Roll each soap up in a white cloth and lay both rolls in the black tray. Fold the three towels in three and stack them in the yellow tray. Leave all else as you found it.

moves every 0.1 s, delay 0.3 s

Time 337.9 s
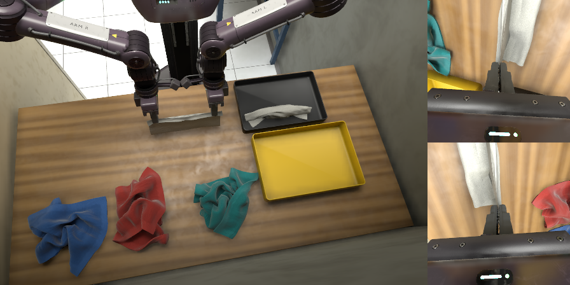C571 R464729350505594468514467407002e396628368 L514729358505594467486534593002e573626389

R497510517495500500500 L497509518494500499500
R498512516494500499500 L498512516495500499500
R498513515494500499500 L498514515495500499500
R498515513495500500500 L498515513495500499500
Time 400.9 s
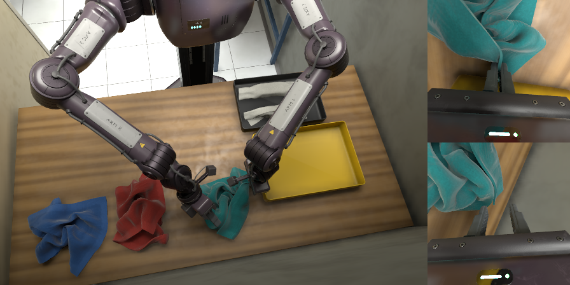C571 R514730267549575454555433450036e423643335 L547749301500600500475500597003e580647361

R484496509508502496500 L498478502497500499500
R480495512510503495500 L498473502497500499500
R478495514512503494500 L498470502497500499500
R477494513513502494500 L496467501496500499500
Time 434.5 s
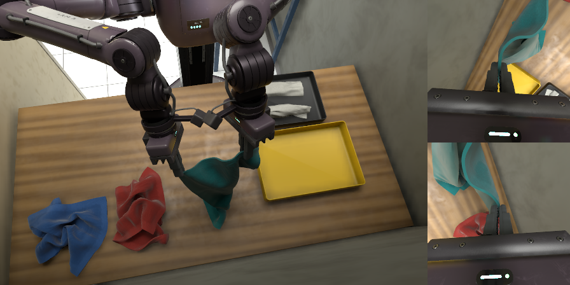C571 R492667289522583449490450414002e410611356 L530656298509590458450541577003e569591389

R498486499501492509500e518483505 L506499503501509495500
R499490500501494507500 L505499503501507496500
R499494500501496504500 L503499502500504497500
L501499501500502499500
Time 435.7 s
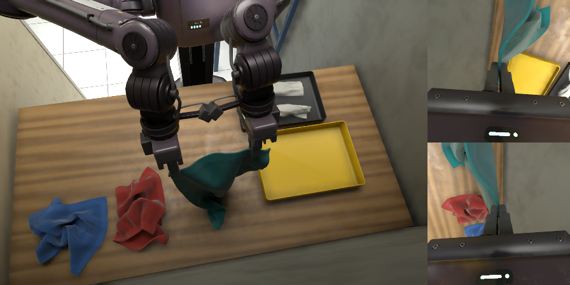C571 R490657287512590458522456413002e421600358 L534656298511590458477544587003e569589392

L502499502
R500499501
R499499501 L504499503
R497499501 L504500503
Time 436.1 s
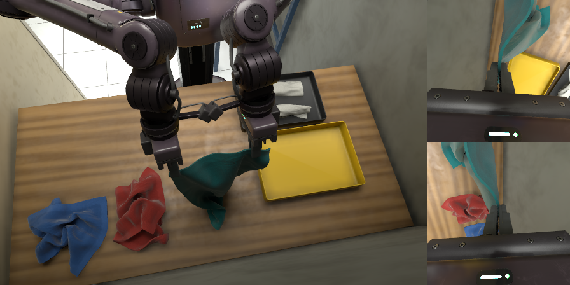C571 R490657287512590458522456413002e421600358 L534656298511590458477544587003e570589392

R497499501 L504500503
R497499501 L504500502
R498499501 L504499502
R499499501 L503499502
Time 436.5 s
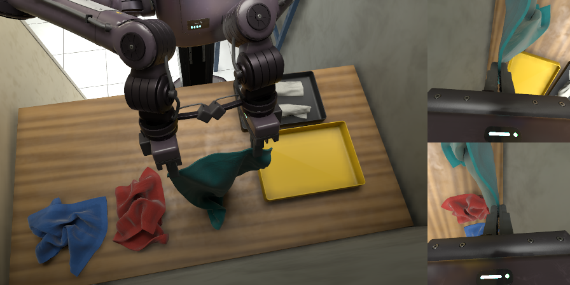C571 R489657287512590458522456413002e420600358 L535656299511590458477544587003e571589392

hold
hold
hold
R501497502 L501497502e496498500
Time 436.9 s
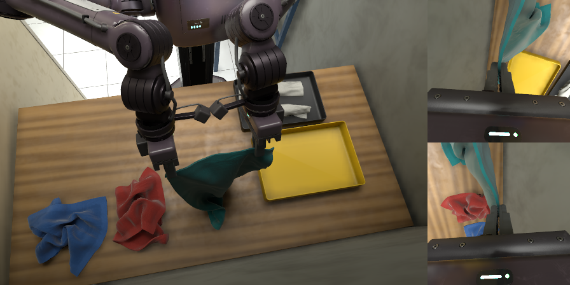C571 R488657286512590458522456413002e419601358 L536656299511590458477544587003e571589392

R501492502e504492499 L501492502e496492500
R501484502e504484499 L500484502e498486498
R501477502e504480498 L500477502e498481498
R501473502e504478499 L501473502e497480499
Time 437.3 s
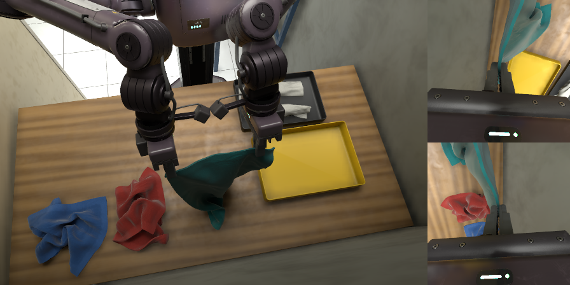C571 R488656286512590458522456413002e419600359 L537656299511590458477544587003e571589393

R501476502e504479499 L501476502e498481498
R500480502e503481498 L501480502e499482497
R500482501e502482497 L501482501e499482497
R501480501e503481497 L501480501e499482497
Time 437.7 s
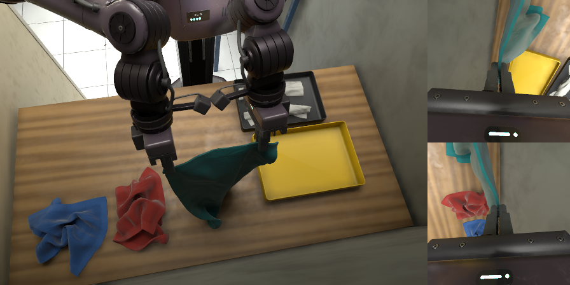C571 R488646286512590458522456413002e420592359 L536645299511590458477544587003e570580394

R501480502e503481498 L501481502e499482497
R501480502e503481498 L501480502e499482497
R501483502e502481497 L501483502e500482496
R501489502e502486497 L501490502e500487496
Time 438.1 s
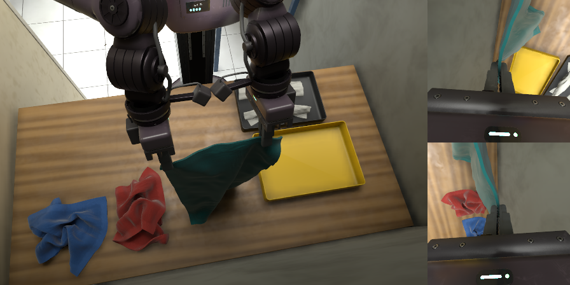C571 R488637286512590458522456413002e420583359 L536637299511590458477544587003e570572393

Re502495497 L501497502e500496496
hold
hold
hold
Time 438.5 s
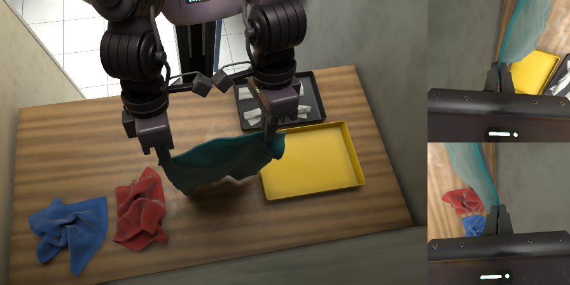C571 R488632287511590458522456413002e419575359 L537631299511590458477544587003e571564393

hold
hold
hold
hold
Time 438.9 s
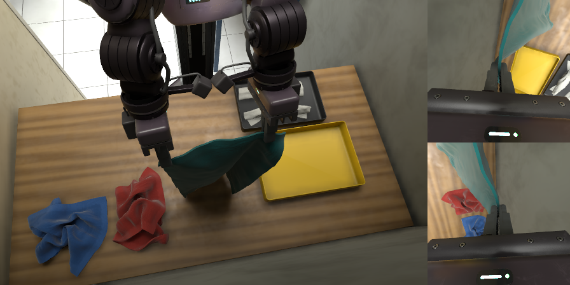C571 R488632286512590458522456413002e419575359 L536632299511590458477544587003e571564393

hold
hold
hold
hold
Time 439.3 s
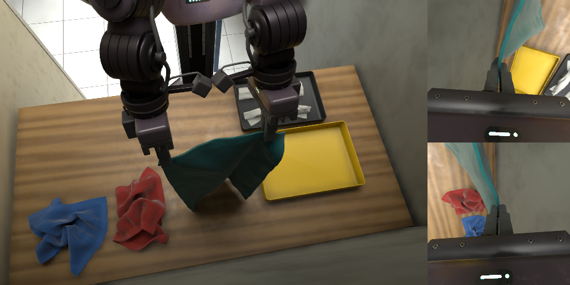C571 R488632286512590458522456413002e419575359 L536631299511590458477544587003e571564393

hold
hold
hold
hold
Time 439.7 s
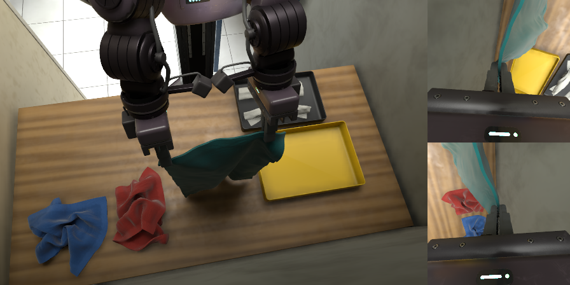C571 R488632286512590458522456413002e419575359 L536631299511590458477544587003e571564393

hold
hold
hold
hold
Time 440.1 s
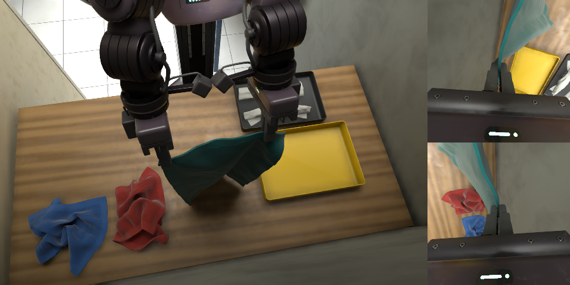C571 R488632286512590458522456413002e419575359 L536631299511590458477544587003e571564393

hold
hold
hold
hold
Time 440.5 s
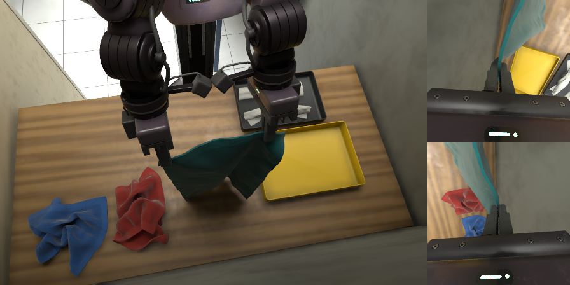C571 R488632286512590458522456413002e419575359 L536631299511590458477544587003e571564393

hold
hold
hold
hold
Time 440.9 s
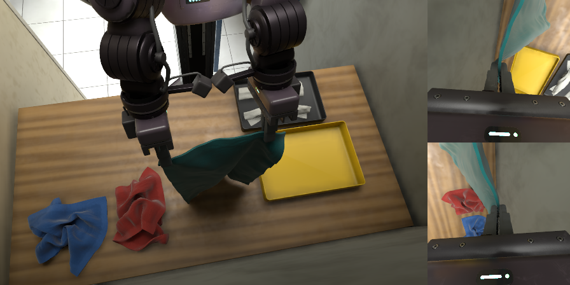C571 R488632286512590458522456413002e419575359 L536631299511590458477544587003e571564393

hold
hold
hold
hold
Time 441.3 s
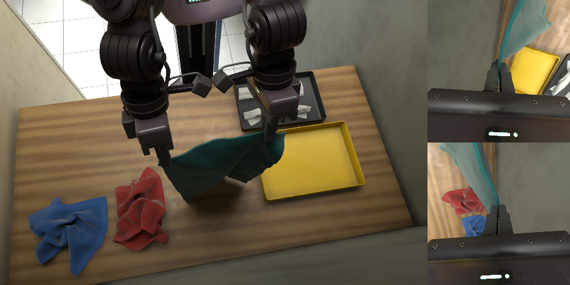C571 R488632286512590458522456413002e419575359 L536631299511590458477544587003e571564393

hold
hold
hold
hold
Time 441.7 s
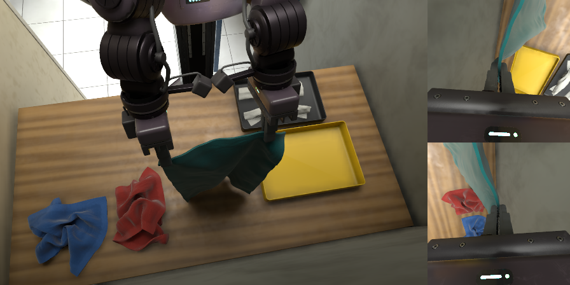C571 R488632286512590458522456413002e419575359 L536631299511590458477544587003e571564393

hold
hold
hold
hold
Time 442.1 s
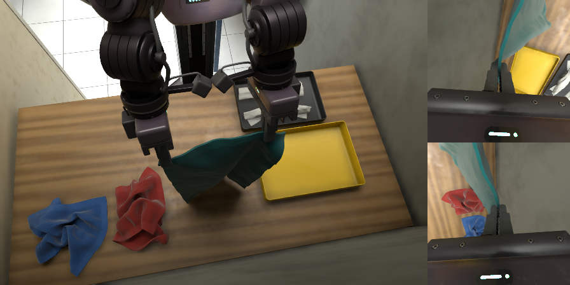C571 R488632286512590458522456413002e419575359 L536631299511590458477544587003e571564393

hold
hold
hold
hold
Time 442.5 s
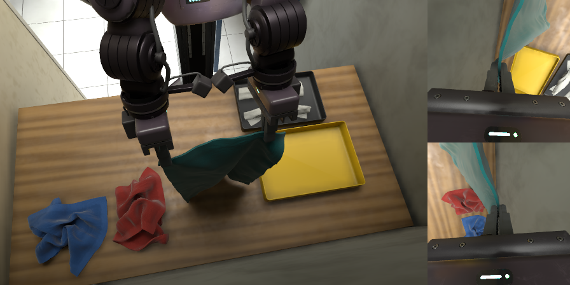C571 R488632286512590458522456413002e419575359 L536631299511590458477544587003e571564393

hold
hold
hold
hold
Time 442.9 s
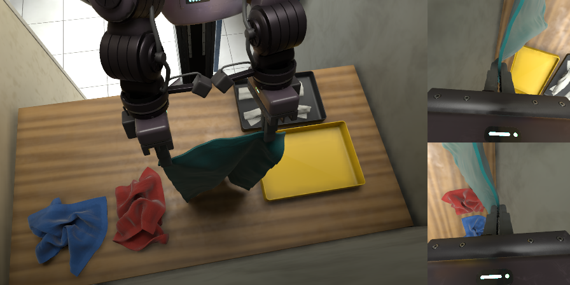C571 R488632286512590458522456413002e419575359 L536631299511590458477544587003e571564393

hold
hold
hold
hold
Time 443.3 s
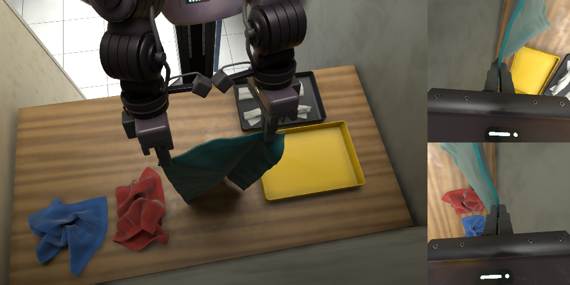C571 R488632286512590458522456413002e419575359 L536631299511590458477544587003e571564393

hold
hold
hold
hold
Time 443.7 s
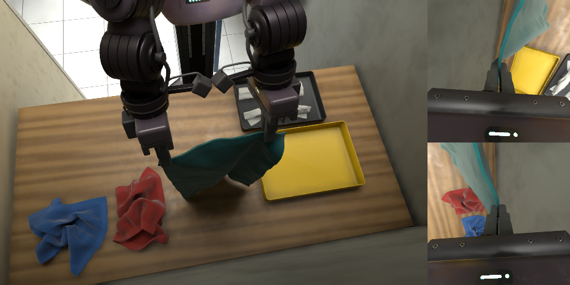C571 R488632286512590458522456413002e419575359 L536631299511590458477544587003e571564393

hold
hold
hold
hold
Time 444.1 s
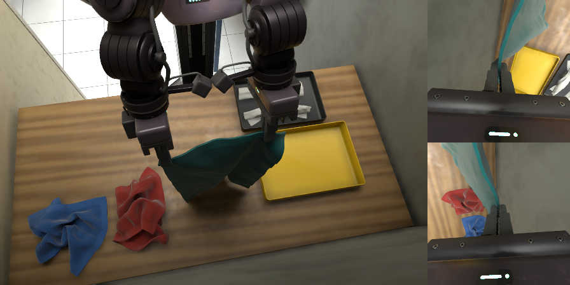C571 R488632286512590458522456413002e419575359 L536631299511590458477544587003e571564393

hold
hold
hold
hold
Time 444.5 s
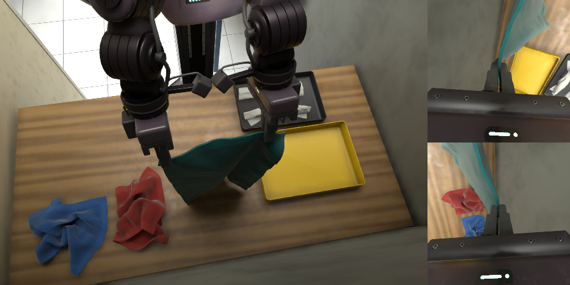C571 R488632286512590458522456413002e419575359 L536631299511590458477544587003e571564393

hold
hold
hold
hold
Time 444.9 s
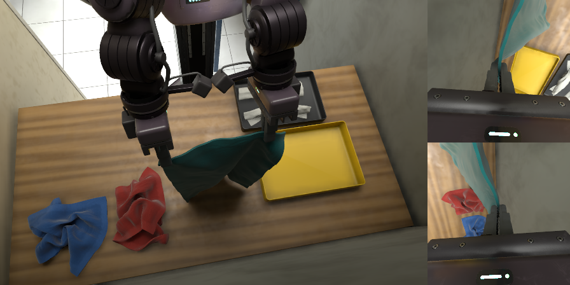C571 R488632286512590458522456413002e419575359 L536631299511590458477544587003e571564393

hold
hold
hold
hold
hold
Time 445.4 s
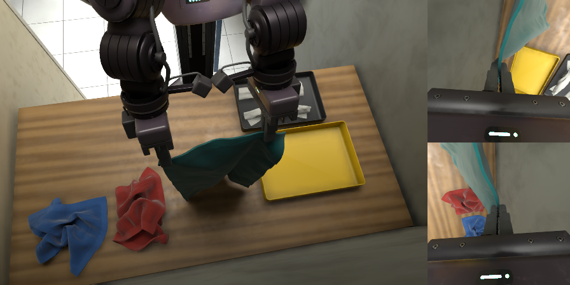C571 R488632286512590458522456413002e419575359 L536631299511590458477544587003e571564393

hold
hold
hold
R500497501 L501497501
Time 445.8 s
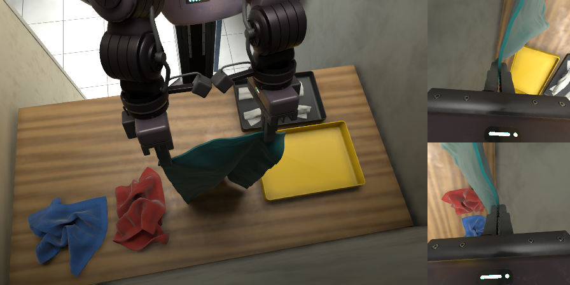C571 R488632286512590458522456413002e419575359 L536631299511590458477544587003e571564393

R500494500499499500500 L501494500498500499500
R499490499497499500500 L501490499497500499500
R498486497496500500500 L501487498497500499500
R498485494496500500500 L502485495496501499500
R500486491495500499500 L503487492495501499500
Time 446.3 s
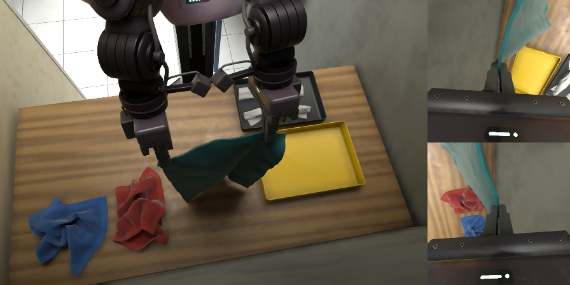C571 R488630285512589456523454414002e419575359 L537629298512589456477546586003e570563394

R503490487495500499500 L505491487494500499500
R504494484495500499500 L506494484494500498500
R506497481494500499500 L507497482495500498500
R506498481494500499500 L507498481495500499500
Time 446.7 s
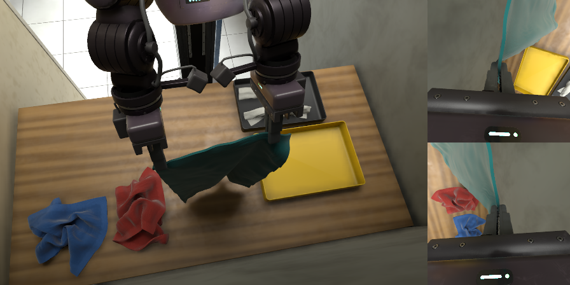C571 R487624282513586451522449417002e419574360 L537624295513586451478551583003e570563394

R507498481494500498500 L507498481494500499500
R507498482495500498500e507501494 L507498482494500498500
R506497482495500499500e509501494 L506498482494500498500
R506498482494499499500e508503493 L506498482495500499500e499510486
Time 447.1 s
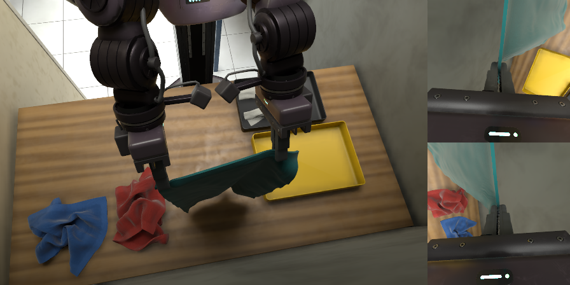C571 R489623273514582444521443421002e421575358 L540623286514582444479558579003e568564391

R506499483495500499500 L506499483495500499500
R505498486496500499500 L506499486495500499500
R504498491496500499500 L505499491
R503498496 L503498496498500500500
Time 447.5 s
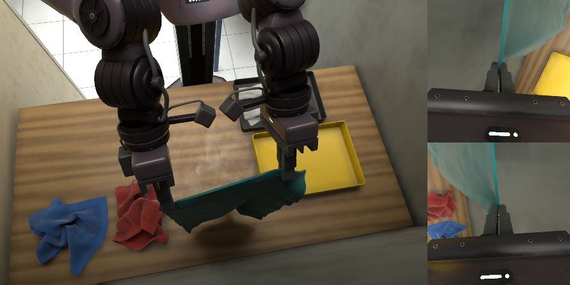C571 R491623263516577438520436426002e424576355 L542623276516576438481565574003e567568386

L501498500
hold
hold
hold
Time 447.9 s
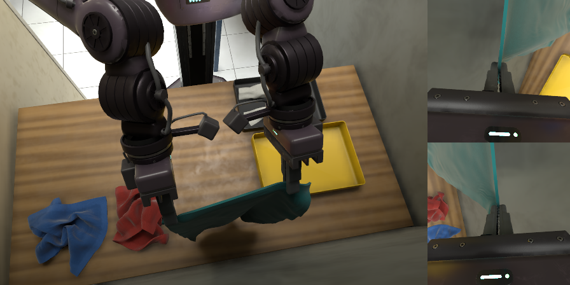C571 R493623259516575435519433428002e425577354 L543623272517574435481567572003e567569385

hold
hold
hold
hold
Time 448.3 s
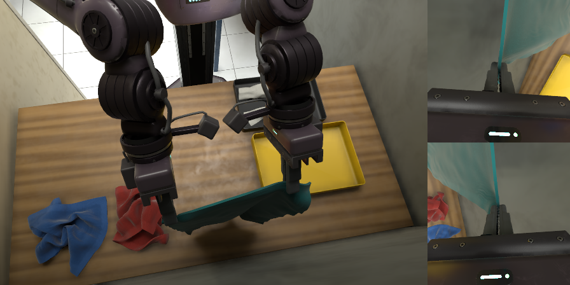C571 R493623259516575435519433428002e425577354 L543623272517574435481567572003e567569385

hold
hold
hold
hold
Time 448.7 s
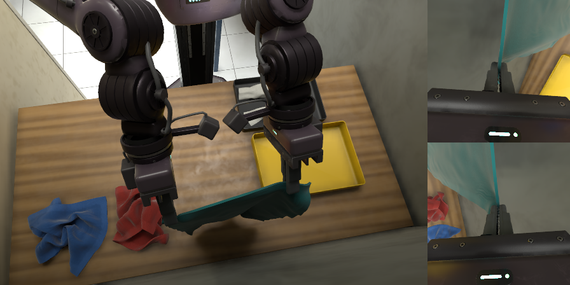C571 R493623259516575435519433428002e425577354 L543623272517574435481567572003e567569385

hold
hold
hold
hold
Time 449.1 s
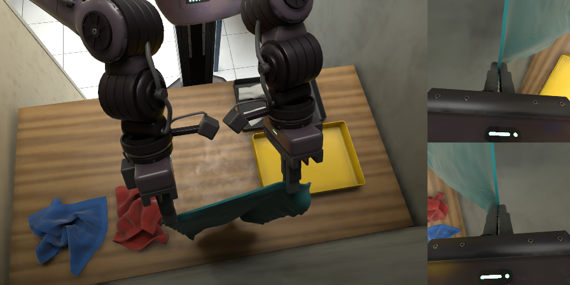C571 R493623259516575435519433428002e425577354 L543623272517574435481567572003e567569385

hold
hold
hold
hold
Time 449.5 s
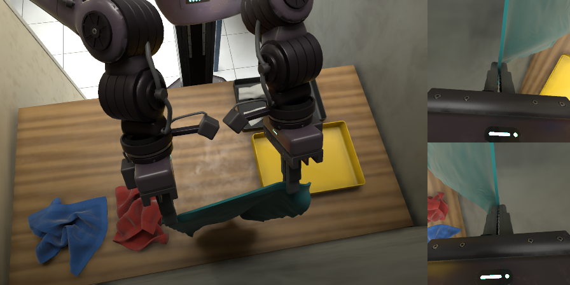C571 R493623259516575435519433428002e425577354 L543623272517574435481567572003e567569385

hold
hold
hold
hold
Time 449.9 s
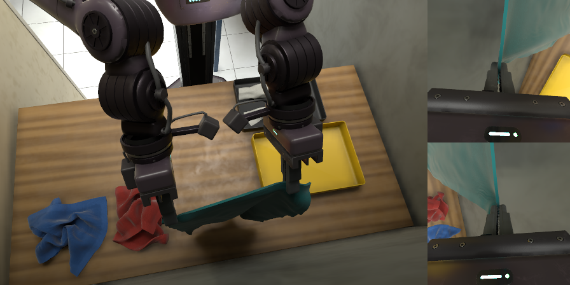C571 R493623259516575435519433428002e425577354 L543623272517574435481567572003e567569385

hold
hold
hold
hold
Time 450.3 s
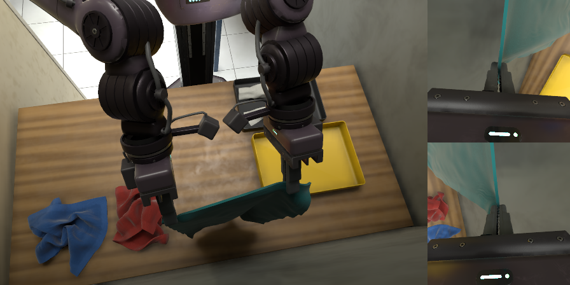C571 R493623259516575435519433428002e425577354 L543623272517574435481567572003e567569385

hold
hold
hold
hold
hold
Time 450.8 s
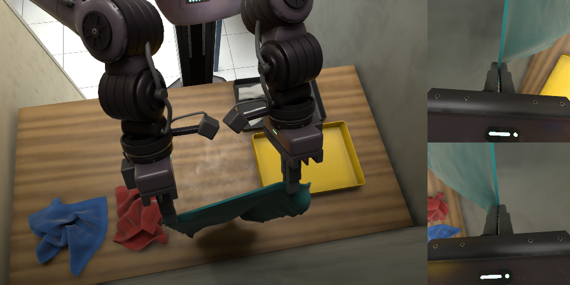C571 R493623259516575435519433428002e425577354 L543623272517574435481567572003e567569385

hold
hold
R500501504 L500502504
R499504507 L499505508
R498508512501500500500 L498508513501500500500
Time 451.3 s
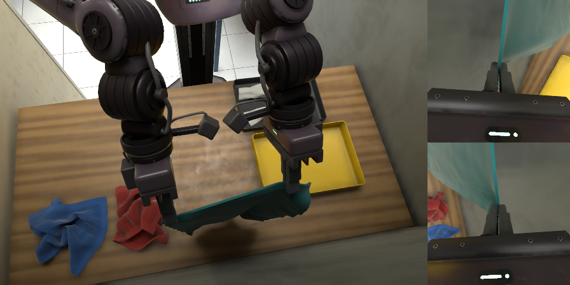C571 R493623259516575435519433428002e425577354 L543623272517574435481567572003e567569385

R496513517502500500500 L497512517502500500500
R495516521502500500500 L496516521503500501500
R494518523503500500500 L495518524503500501500
R494519524505500501500e492503502 L495519525504500501500
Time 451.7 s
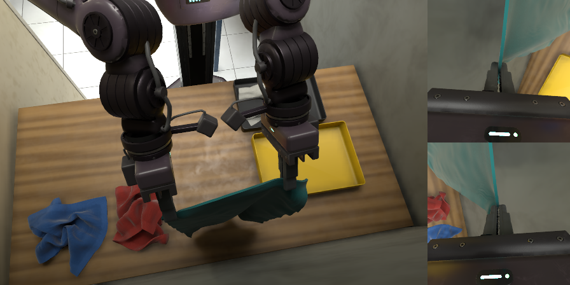C571 R492625262516575436519434428002e423577354 L542625275517575436481566572003e569568386

R495519525505500502500e494502502 L495519525505500501500
R495518525505500502500e494503501 L495518525505500502500
R495518525506500502500e494504501 L495518525506500502500
R494518525506500502500e494504501 L494519524506500501500
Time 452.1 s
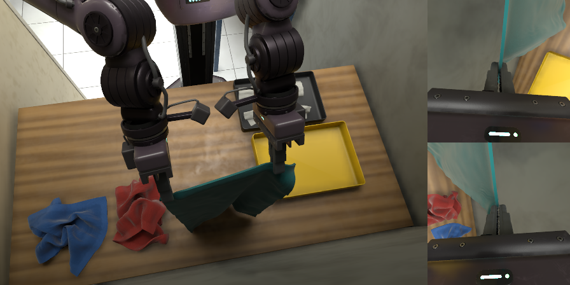C571 R489633271516578440519438424002e417579356 L540633285516578440480562576003e573568387

R494518524505500501500e494504500 L494519524506500501500
R494518524505500501500 L494518525506500502500
R494519525506500502500 L494519525506500502500e505502500
R494519525506500502500 L495519525505500502500e503503500
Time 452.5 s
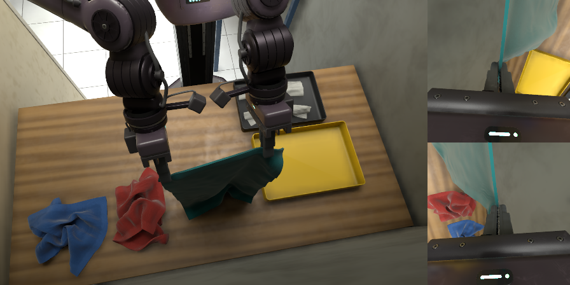C571 R487642282514583446521445419002e413581357 L537642295514583446479556581003e575568388

R495518525506500502500 L495518525505500502500e504503498
R494518525506500502500 L494518525506501502500
R494518525506500502500 L494519525506500501500
R494519525505500502500 L494519524506500501500
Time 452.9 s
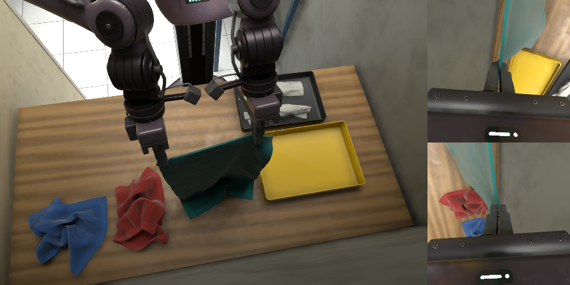C571 R484651292512588453522452415002e410583358 L535651305512588453478548585003e578569389

R494519524505500501500 L494518524506500502500
R495519524506500501500 L495519524506500502500
R495519524506500502500e499503499 L495520524505500502500
R495520524506499502500e499503499 L495520524505500502500
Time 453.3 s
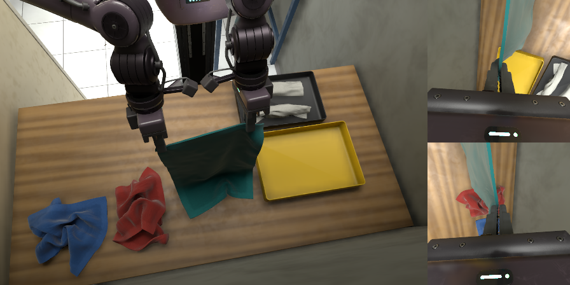C571 R481660304510592462523460411002e406587358 L531660317510592462477539589003e580571387

R495520523505500502500e498505498 L495520523506500502500
R494520523505500502500e498506497 L495520523506500501500e499506494
R494520523506500501500e498506497 L494520524506500501500e499505493
R494520523506500501500 L494520523505500502500e501507492
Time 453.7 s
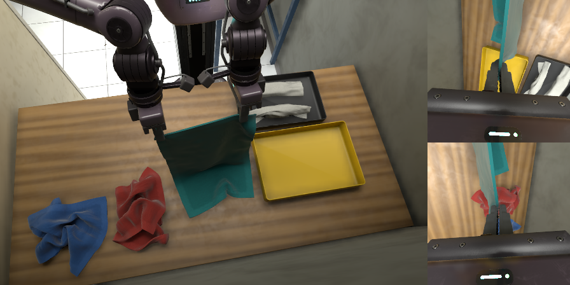C571 R479668313508595469524468408002e405588358 L529668326508595469476532592003e582573385

R495520524505500502500 L495520523505500502500
R496520523505500502500 L495520524506500502500
R495519523506500502500 L495520523506500502500
R494520523506500501500 L495520523505500502500
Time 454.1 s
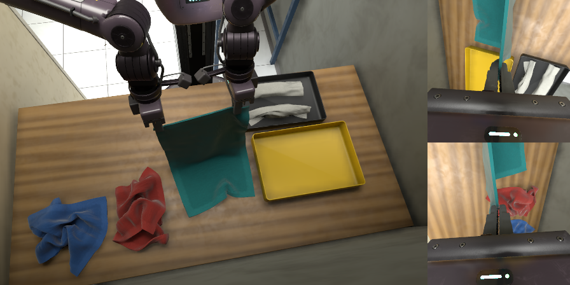C571 R476679324506597478524477406002e403592357 L526679337506597478476523594003e582576381

R494520523505500501500 L494520523505500501500
R494520524505500502500 L494520524506500501500
R494520524505500502500 L495520523506500502500e497510491
R495520523506500502500e498515492 L495520523505500502500
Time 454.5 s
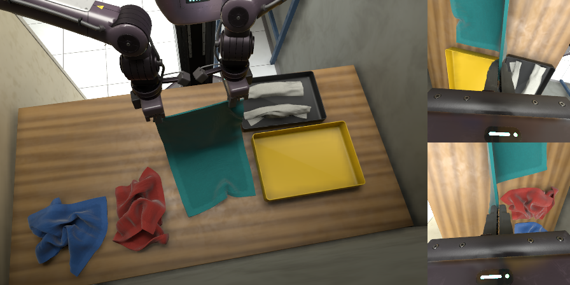C571 R473688333504599486525485404002e402595356 L524688347504599486475515596003e582581377

R495519523506500501500 L495520523505500502500
R495517521505500501500 L495518521505500502500
R496514517503500501500 L496515518504500501500
R498510513503500501500 L498510513503500501500
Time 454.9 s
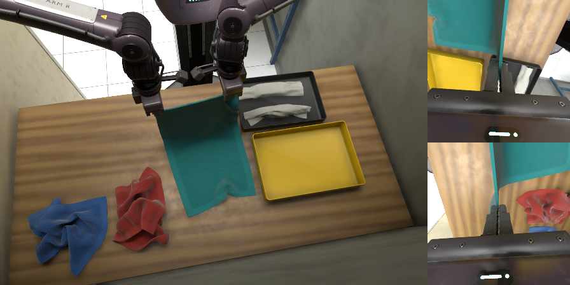C571 R471697343502600494525494403002e401601353 L521697357502600494475506597003e580586373

R499506509502500501500e501507496 L499506508
L500502505
R500500502
hold
